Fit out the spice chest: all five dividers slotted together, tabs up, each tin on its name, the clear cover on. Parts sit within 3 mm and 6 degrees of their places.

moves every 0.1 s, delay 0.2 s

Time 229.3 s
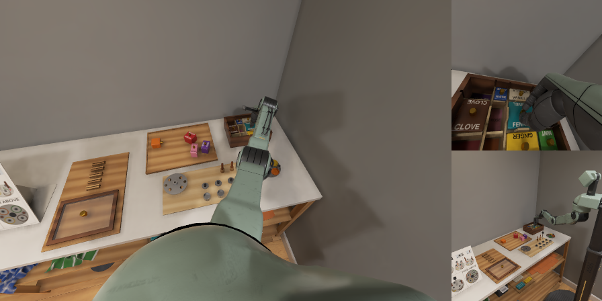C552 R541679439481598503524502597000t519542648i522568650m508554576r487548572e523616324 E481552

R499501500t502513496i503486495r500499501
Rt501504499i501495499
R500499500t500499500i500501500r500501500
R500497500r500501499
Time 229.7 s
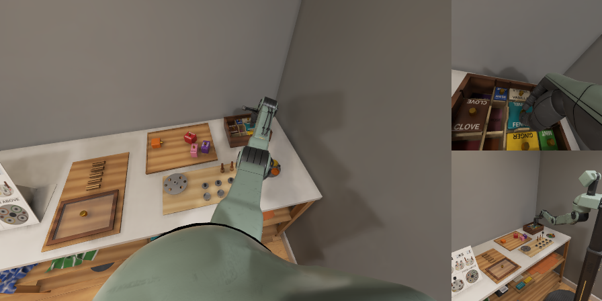C552 R541679439481598503524502597000t519542648i522568650m508554576r487547573e523616324 E481552

R500495500
R500492499t500499500i500501500
R500482499t500497500i499503500
R497472499499499500500t500493500i499508500m500501504r500500503
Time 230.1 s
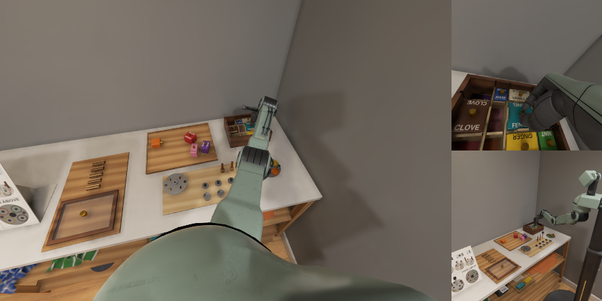C552 R541677438481598503524502597002t519541648i522569650m508555576r487548572e523617324 E481552

R484468497499497499500t500493500i499509499m500498508r500500505
R469470494500495498500i499507500m500496507r500500506
R454482491499493497500t500498500m500498507
R444495489499491497500m499501504r500500503
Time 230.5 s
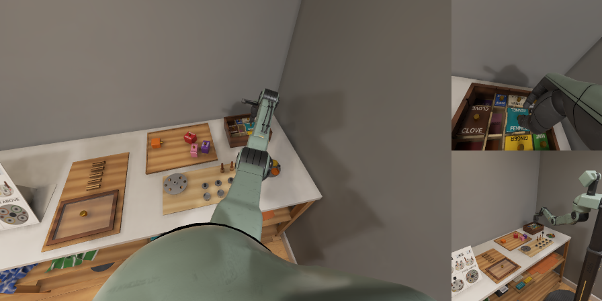C552 R536665438482598502521502598012t519534648i521577650m508553582r487548576e520620323 E481552

R440503488499490496500m499501504
R440503488499489496500
R440502488500488496500m500500502
R440502487500488496500m500500502
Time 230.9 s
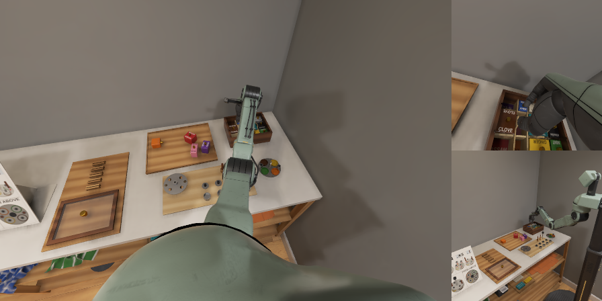C552 R509663432489599499506501600014t519533648i520580650m508552588r487548579e508629319 E481552

R440502487500489497500
R441502488500489497500
R441502488500489496500
R442503487501490497500
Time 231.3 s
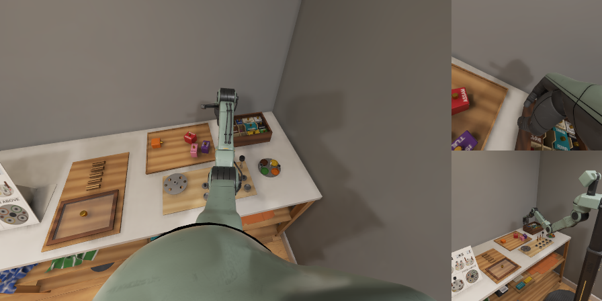C552 R483664427495600499488501599014t519533648i520580650m508552589r487548579e496633316 E481552

R446507488501492498500
R453512490500494498500
R471519494500496499500
R489523498
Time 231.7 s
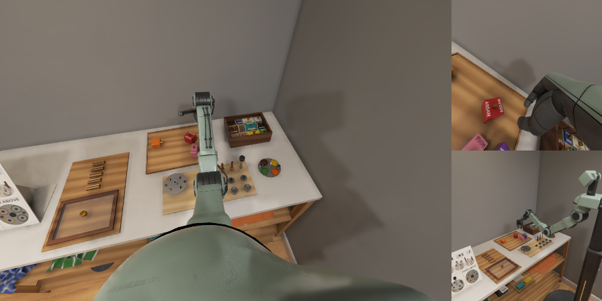C552 R459667422500600499476501597014t519533648i520580650m508552589r487548579e485636313 E481552

R499515500
R501504500
hold
R500500500500499500500
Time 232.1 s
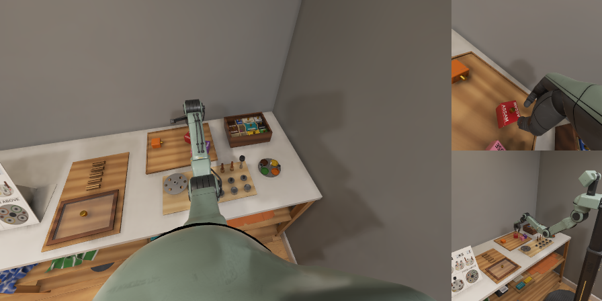C552 R456673421500600499474501597014t519533648i520580650m508552589r487548579e483637311 E481552

R500500500
hold
hold
hold
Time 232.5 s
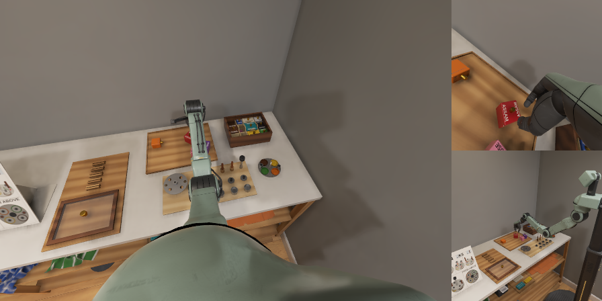C552 R456673421500600499474501596014t519533648i520580650m508552589r487548579e484637311 E481552

R492505498501501500500t500503500i500495499
R486511497t500504500i500494500
R487513496t500504500
R491510497t500504500i500495500
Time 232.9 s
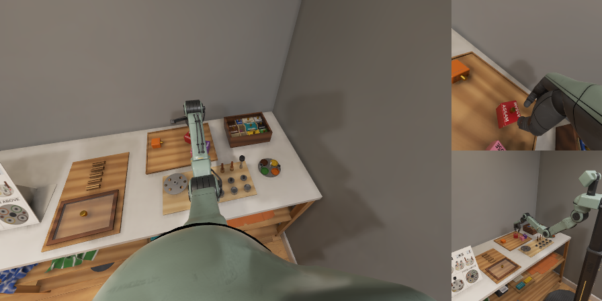C552 R454675420500600500474500597011t519534648i521577650m508552589r487548579e482638310 E481552

R496507499t500503500i501494500
R499504500t500503500i501494500
Rt500504500i501494500
R500501500i500499499
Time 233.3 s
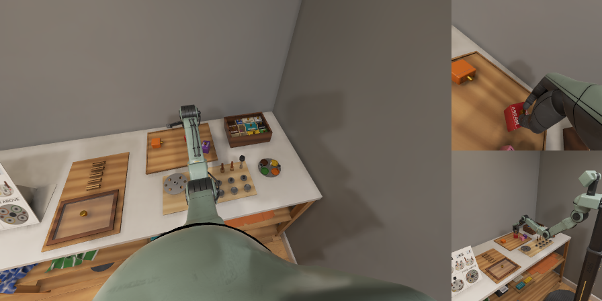C552 R451679420500600500474500597003t519539648i521571651m508552590r487548579e481639309 E481552

Ri500495498
Rt501509497i502489496m500500497r500501498
Rt502515495i503482494m500500496r500500496
Rt502517494i503482493
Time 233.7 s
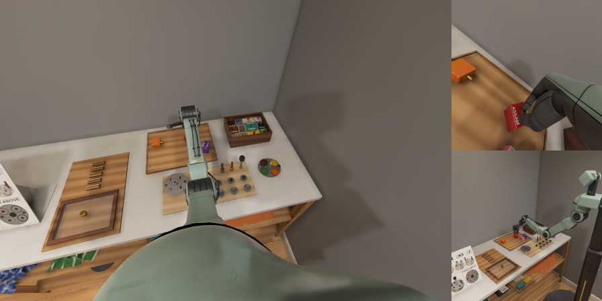C552 R451679420500600500474500597001t519541649i522568650m508552589r487548579e481639309 E481552

Rm500500496r500500496
Rm500500496r500500497
Ri503483494r500500497
Rt502515495i503485495m500500496r500501497
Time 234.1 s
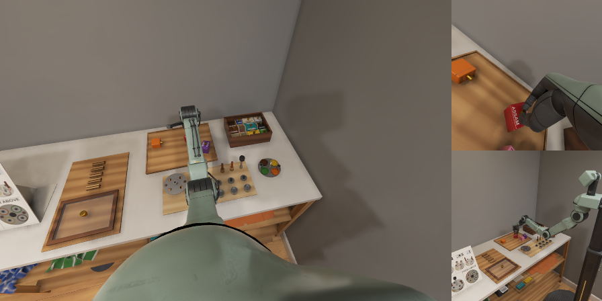C552 R451679420500600500474500597000t519541648i522567650m508553584r487548574e482639309 E481552

Rt501512496i502488496r500498501
Rr500498501
hold
Rr500498501
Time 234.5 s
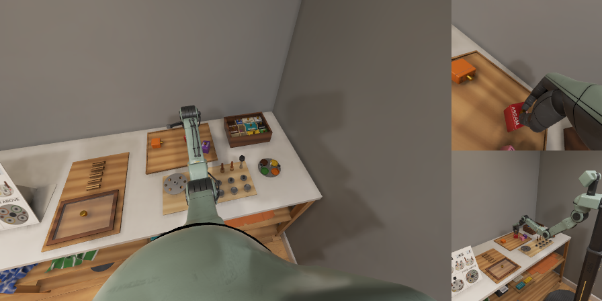C552 R451679420500600500474500597000t519540648i522567650m508553580r487547573e482639309 E481552

hold
Rr500498502
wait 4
R500486500
R500469500
R500453500
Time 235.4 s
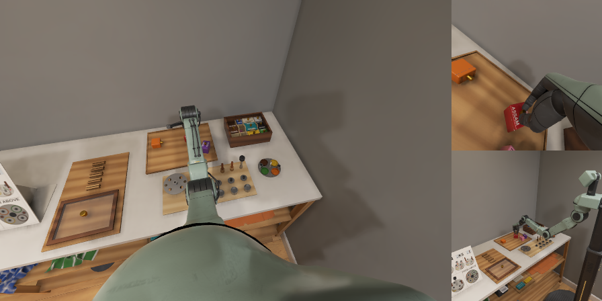C552 R451679419500600500474500597000t519540648i522567650m508553580r487544575e481639309 E481552

R503446499500499500500
R516448500500495500500
R533460499499490500500
R550478499499486500500
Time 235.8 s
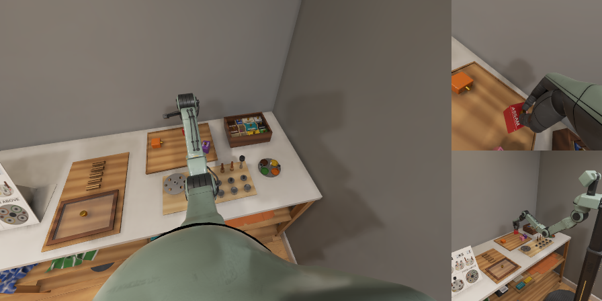C552 R452658419500600501473499596000t519541648i522567650m508553580r487544575e482634314 E481552

R560494499499483500500
R564501499499481500500
R564502499500480501500
R564502498500481501500
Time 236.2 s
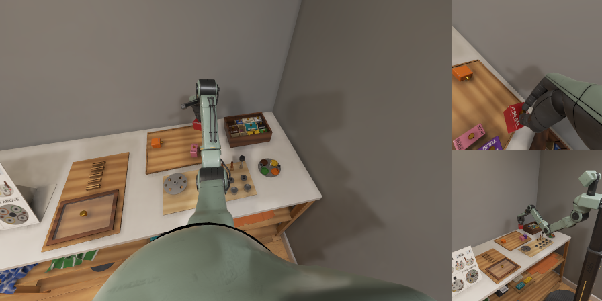C552 R474650419501600501452500588000t519541648i522567650m508553580r487544575e497631318 E481552

R563502498499482500500
R561503499499484500500
R555506499500487500500
R537513499500492500500
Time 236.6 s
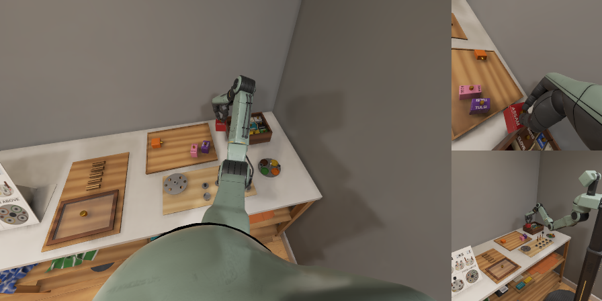C552 R505652418500600500427500568000t519541648i522567650m508553580r487544575e515624322 E481552

R518519499500496499500
R506514499
hold
R499500500
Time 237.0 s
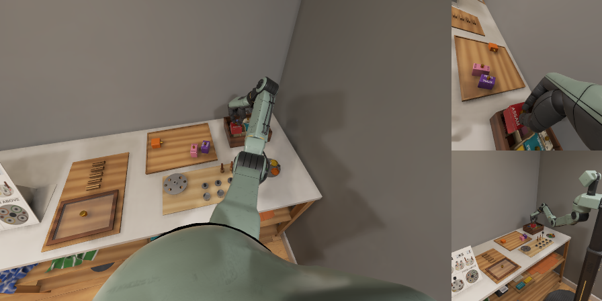C552 R516658418500600500422500562000t519541648i522567650m508553580r487544575e521621322 E481552

hold
R500500500500499500500
R500501503500496502500
R501501505500494503500
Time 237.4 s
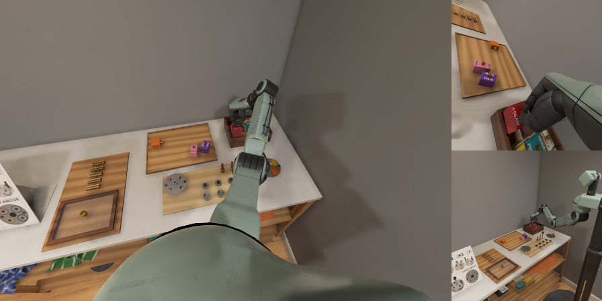C552 R516658418500600500422500562000t519541648i522567650m508553580r487544575e521621322 E481552

R501502503
R500504501
R500508500
R499510499
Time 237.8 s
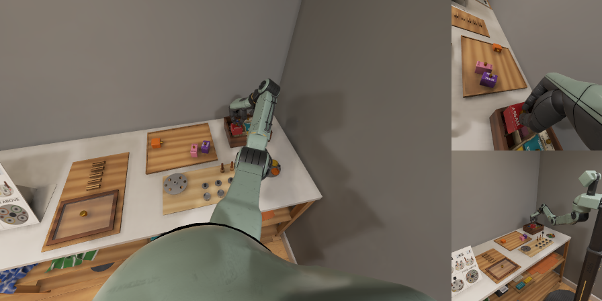C552 R516660419497600500418498557000t519541648i522567650m508553580r487544575e522617324 E481552

R499511498
R499512498
R498514497
R498516497
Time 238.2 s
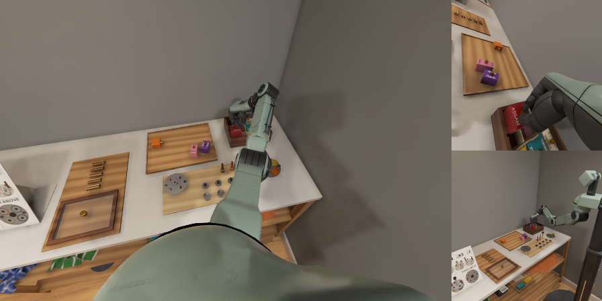C552 R516664419497600500418498557000t519541648i522567650m508553580r487544575e522619323 E481552

R499517499
R501519501
R501519501
R501517501
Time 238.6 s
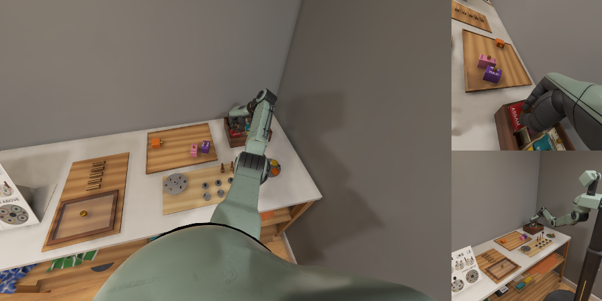C552 R516672418497600500418498557000t519541648i522567650m508553580r487544575e521621322 E481552

R500513500
R500507500
R500503500
hold
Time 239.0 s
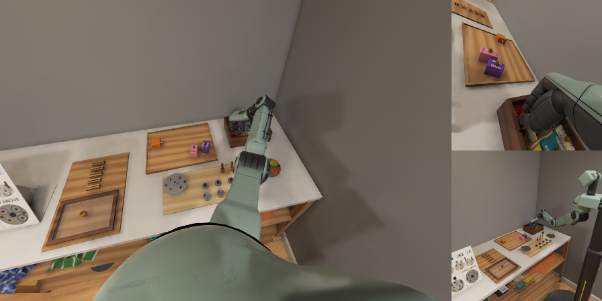C552 R516678418497600500418498557000t519541648i522567650m508553580r487544575e521620322 E481552

hold
R500500500t501509497i501491497r500499501
Rt500503499i500497499
R500499499t500499500i500501500r500501500
R500497499r500501499
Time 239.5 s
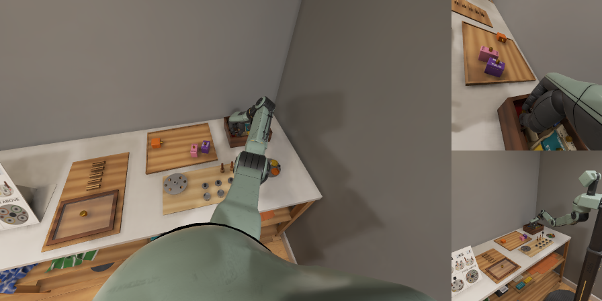C552 R516679418497600500418498557001t519540648i522567650m508553580r487544576e521620322 E481552

R500494500i500501500
R500491500t500499500i500501500
R500484500t500497500i499504500m500500501r500500501
R498477499t501493500i499509500m500499504r500502502
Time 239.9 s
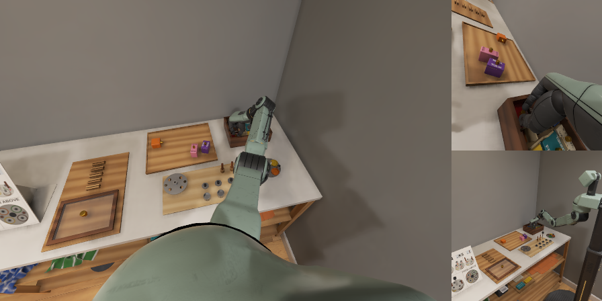C552 R516677418497600501418498557002t519539648i522568650m508553580r487544575e521621322 E481552

R490469497497503502500i499509500m500500506r500503503
R480468494494506504500i499507500m500500506r500503503
R466480490492509506500t500500501m500500505
R454496486490512507500m500500503
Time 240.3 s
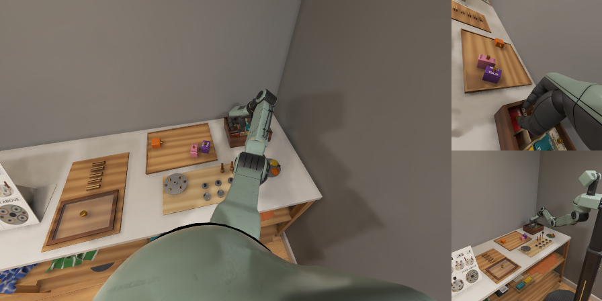C552 R513666417495600498420498560012t519533648i521577650m508552585r487547578e520621322 E481552

R450504484490513508500t500501500m500500502
R450505484491513509500
R456510485492511509500m500500501
R464516488493509507500
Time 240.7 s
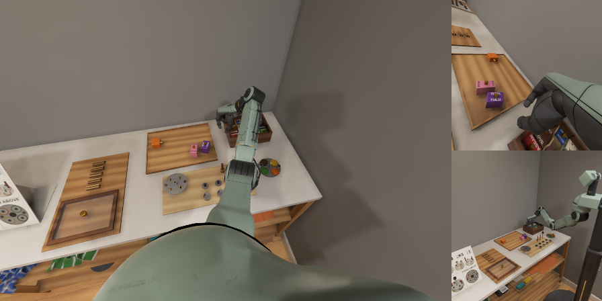C552 R493664411483598486433499574013t520533649i520579650m508552589r487548579e511631317 E481552

R478521493496506505500
R491522497
R499514499499501501500
R500504500
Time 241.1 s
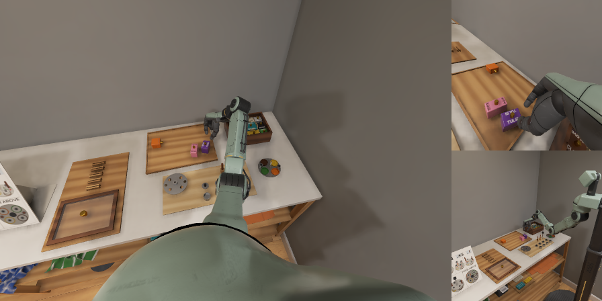C552 R479671406473594481442500581013t520533648i520579650m508552589r487548579e506638312 E481552

hold
hold
R494506496t500503500i500496500
R489512492t500504500i501495500
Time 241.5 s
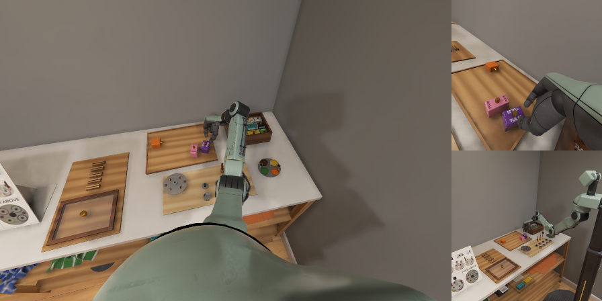C552 R479673406472594480442500582013t520533648i520579650m508552589r487548579e506638312 E481552

R489513492t500504500i501494500
R493509495t500504500i501494500
R497507497500499500500t500503500i500495500
R500504500t500503500i501494500
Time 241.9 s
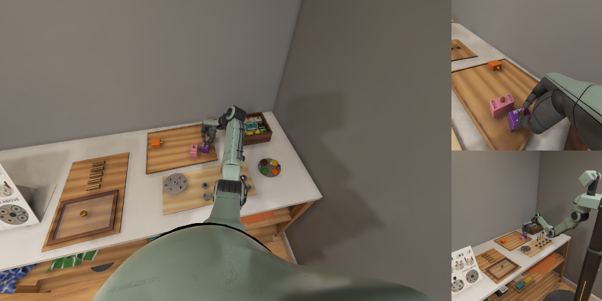C552 R475679403472594480442500582004t520538648i521572650m508552589r487548579e504641308 E481552

Rt500504500i500499500
R500501500
Rt500503499i501495498r500501500
Rt500508497i502486496m500500497r500501498
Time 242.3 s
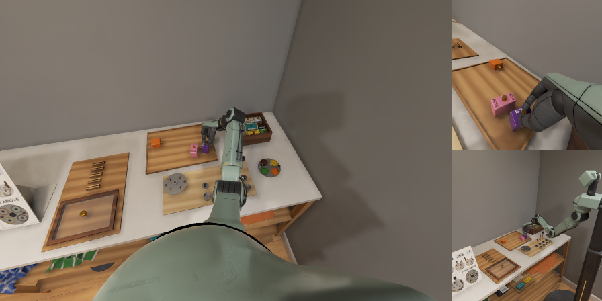C552 R475679403472594480442500581001t520541649i522571651m508552589r487548579e504641308 E481552

Rt501514495i503480493m500500496r500500496
Rt501516494r500500496
Rt501517495m500500496r500500497
Rm500500496r500500497
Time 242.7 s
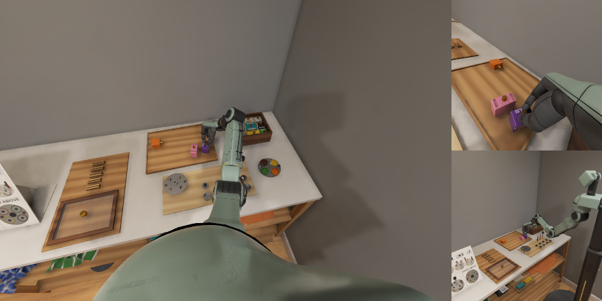C552 R475679403472594480442500581000t520541648i522567650m508552586r487548576e504641308 E481552

Rm500500496r500500497
Rm500500496r500501497
Rr500498501
Rr500498501
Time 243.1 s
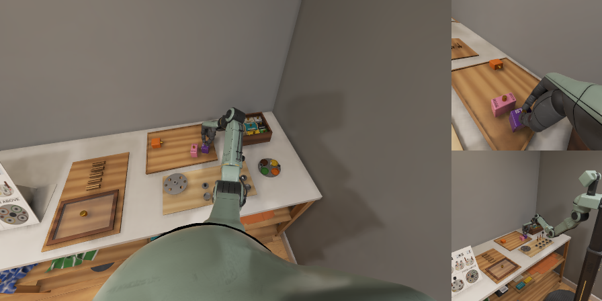C552 R475679403472594480442500581000t520541648i522567650m508552581r487549572e504641308 E481552

hold
Rr500498501
hold
Rr500498502
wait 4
R500488500
R500473500
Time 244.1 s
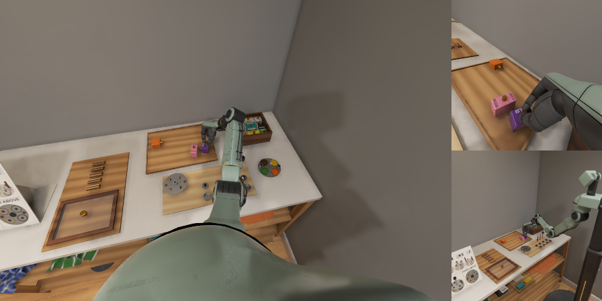C552 R475679403472594480442500581000t519541648i522567650m508552580r487544575e504641308 E481552

R500459500
R501451501500501500500
R506448507500508500500
R513453514500516501500
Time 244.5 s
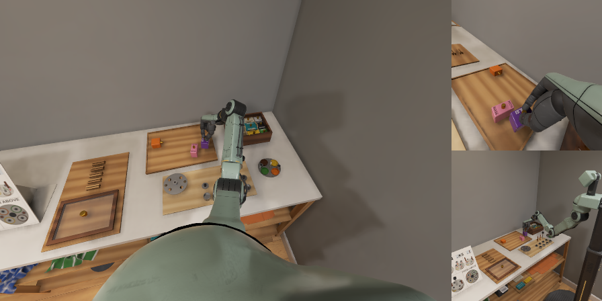C552 R475663403472594481442500582000t519541648i522567650m508552580r487544575e504638311 E481552

R522473523499523501500
R528491532499527500500
R528501533500529500500
R527502532501530500500
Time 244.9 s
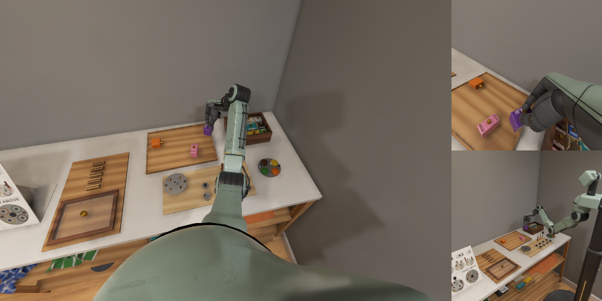C552 R484650413467594490472500596000t518541648i522567650m508552580r487544575e506635315 E481552

R526502530501530499500
R526501530501530499500
R526502531501530499500
R527503533500530499500
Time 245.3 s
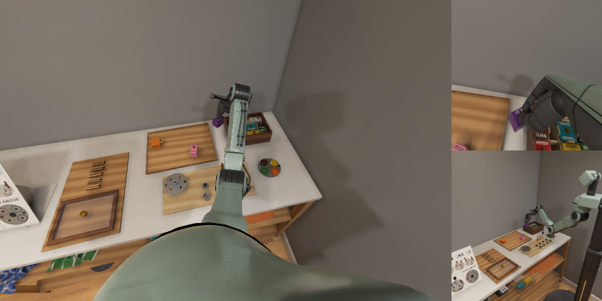C552 R496651428466594506517500599000t518541648i522567650m508552580r487544575e506633316 E481552

R528505535500528499500
R527509534501524499500
R519515523501516499500
R509519511501509499500
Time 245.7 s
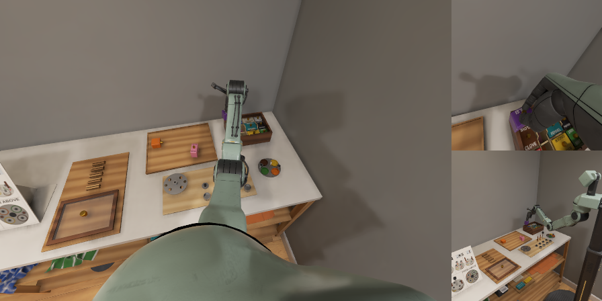C552 R509654444471594519557501582000t518541648i522567650m508552580r487544575e505625323 E481552

R503514504
hold
R499501499
R499501499500500499500
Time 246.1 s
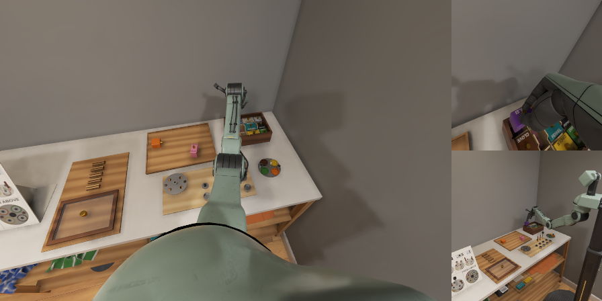C552 R511658446473594521561500579000t518541648i522567650m508552580r487544575e504623324 E481552

hold
hold
R502500500497502502500
R503501500495503503500
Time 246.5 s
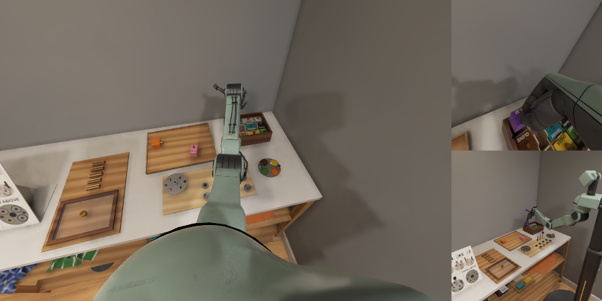C552 R511658446474594521561500579000t518541648i522567650m508552580r487544575e504624323 E481552

R502502500496502502500
R501505499499501501500
R500507499
R499509500
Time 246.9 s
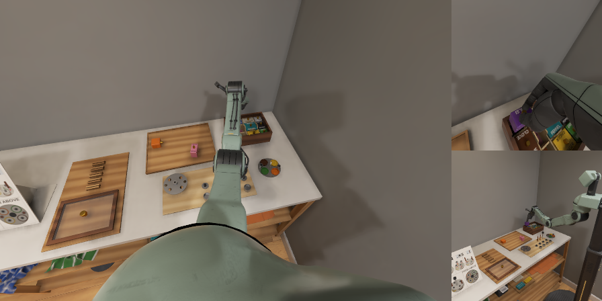C552 R512660446471594517564506577000t518541648i522567650m508552580r487544575e505620325 E481552

R499511501
R498513501
R497515502
R497516501
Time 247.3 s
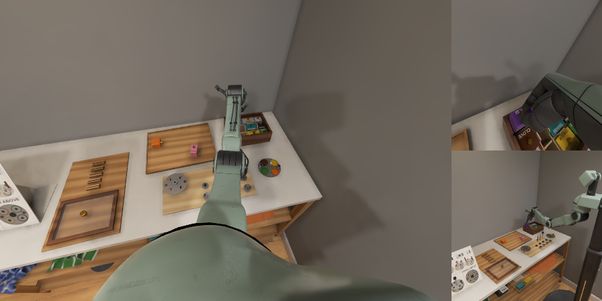C552 R511665446471594518564505577000t518541648i522567650m508552580r487544575e504621325 E481552

R499517500
R501519499
R501519499
R501517500
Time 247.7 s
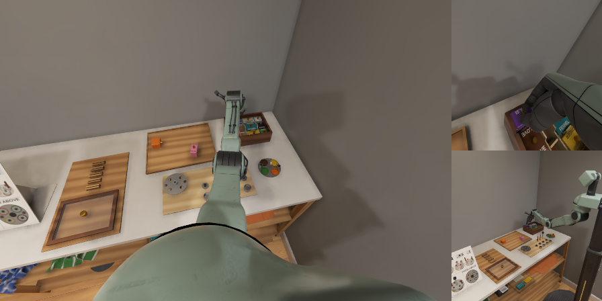C552 R511674446471594517564506577000t518541648i522567650m508552580r487544575e504622325 E481552

R501512500
R500507500
hold
hold
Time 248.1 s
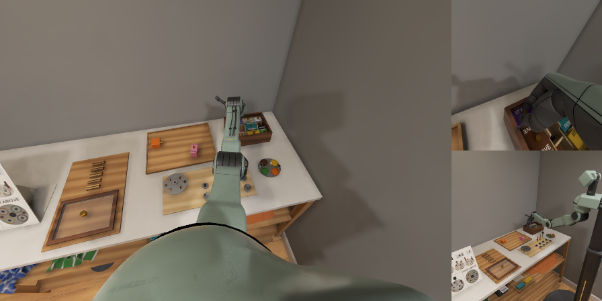C552 R511679446471594517564505577000t518541648i522567650m508552580r487544575e504622325 E481552

R500500500
hold
Rt502513496i502487495r500499501
R500501500t501504499i501496499
Rt500499500i500501500r500501500
R500499500r500501499
R500497500
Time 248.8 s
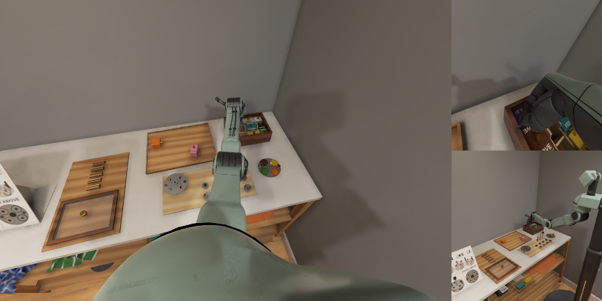C552 R511679447471594518564505577001t518540648i522567650m508552580r487544576e504622325 E481552

R500494500t501500500i500501500
R500491500t500498500i499503500
R499483500t501494500i499509500m500500503r500501502
R498475499499499500500t501493500i499509500m500500506r500502503
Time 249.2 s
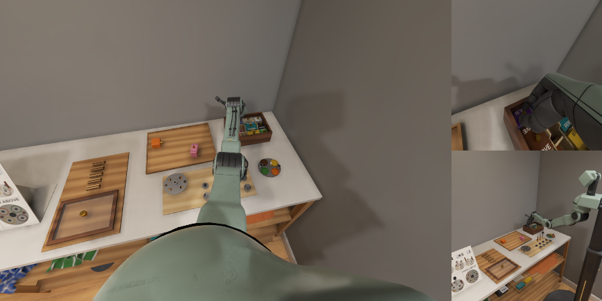C552 R511677446471594518564505577002t518539648i522569650m508552580r487545575e504622324 E481552

R492471491499497499500t501496500i499507500m500500506r500503503
R485470484499494498500m500500506r500502502
R476480475499491498500m500500503r500502502
R469493467499489497500m500500503
